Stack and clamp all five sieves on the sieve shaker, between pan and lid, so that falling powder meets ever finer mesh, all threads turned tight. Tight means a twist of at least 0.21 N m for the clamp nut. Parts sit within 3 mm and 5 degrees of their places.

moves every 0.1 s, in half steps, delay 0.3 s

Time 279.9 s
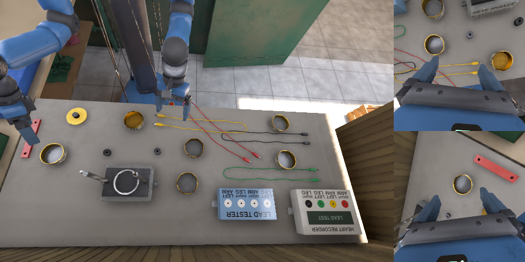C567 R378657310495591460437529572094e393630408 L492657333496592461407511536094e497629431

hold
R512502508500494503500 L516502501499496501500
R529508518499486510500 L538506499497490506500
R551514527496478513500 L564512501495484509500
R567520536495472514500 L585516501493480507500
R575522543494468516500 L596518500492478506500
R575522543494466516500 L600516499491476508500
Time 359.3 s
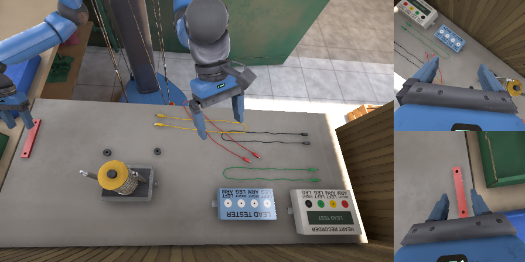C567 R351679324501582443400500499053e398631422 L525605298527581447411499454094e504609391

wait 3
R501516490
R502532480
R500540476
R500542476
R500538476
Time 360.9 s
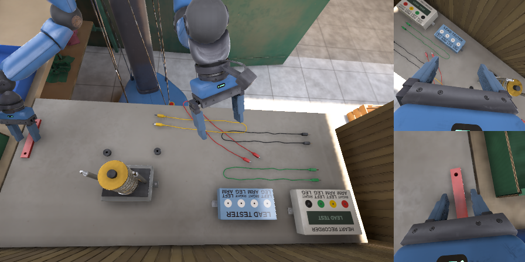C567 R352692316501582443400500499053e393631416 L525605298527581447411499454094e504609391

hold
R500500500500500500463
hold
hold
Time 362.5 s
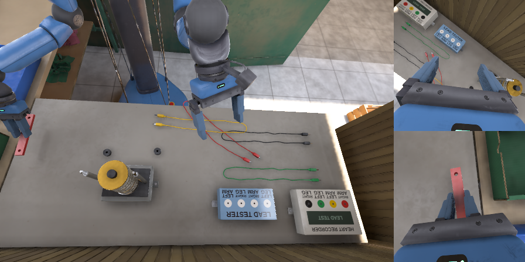C567 R357677315505582443400500491025e394631417 L525605298527581447411499454094e504609391

R584446481499462499500
R584446481499462499500
R584446481501462499500
R585446483501464499500
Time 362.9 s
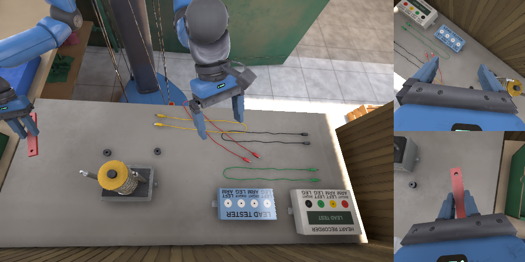C567 R375664310519582447406499465025e393631414 L525605298527581447411499454094e504609391

R585448483499464499500
R583448483499464499500
R583448483500462500500
R584448481501462499500
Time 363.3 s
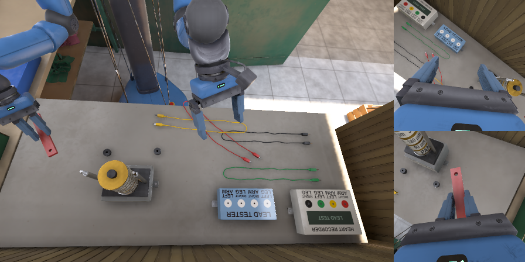C567 R393652306533582454419500441025e392630406 L525605298527581447411499454094e504609391

R584450478501464499500
R584452476500464500500
R583454473499464499500
R585458471499464499500
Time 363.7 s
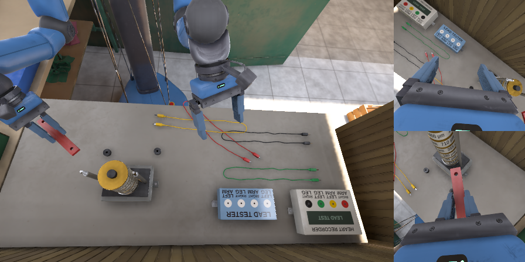C567 R412641302545582466439500420025e393628394 L525605298527581447411499454094e504609391

R586462467500464500500
R586464461500464500500
R585470456500466500500
R584474454500468497500
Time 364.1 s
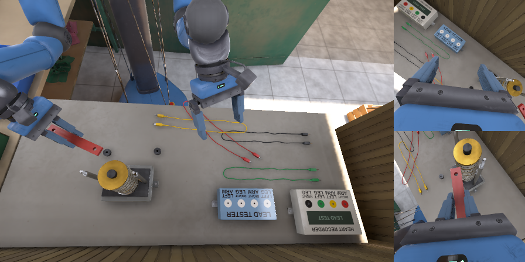C567 R431631296553582479464500407025e397622378 L525605298527581447411499454094e504609391

R569480459499472499500
R549488469500480500500
R526494483500490500500
hold
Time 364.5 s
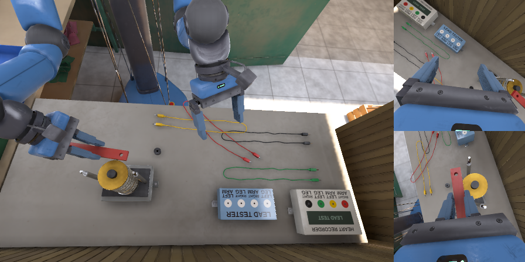C567 R450625286557582495490501400025e405610361 L525605298527581447411499454094e504609391

hold
hold
hold
hold
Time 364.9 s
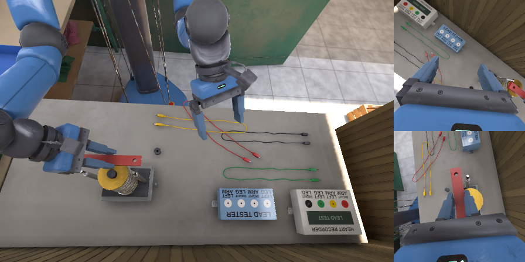C567 R457624282557582501500501400025e408604355 L525605298527581447411499454094e504609391

R499500480
R499502462
R497508465
R497514479
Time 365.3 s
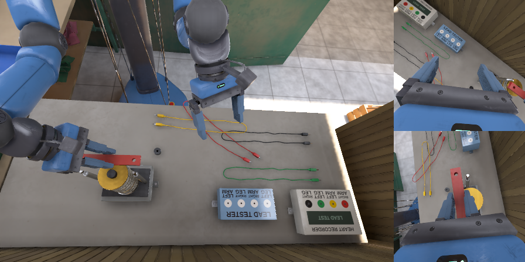C567 R457623282557582500500500400025e408604355 L525605298527581447411499454094e504609391

R498518490
R500518497
hold
hold
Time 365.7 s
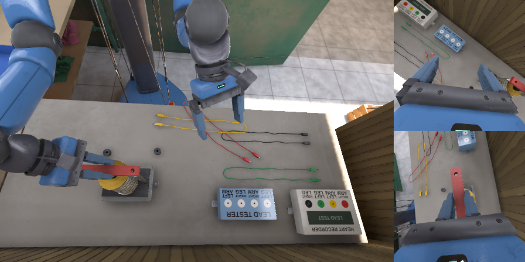C567 R456626275557582501500501400025e408599350 L525605298527581447411499454094e504609391

hold
R500500500
R500502500
R499508501
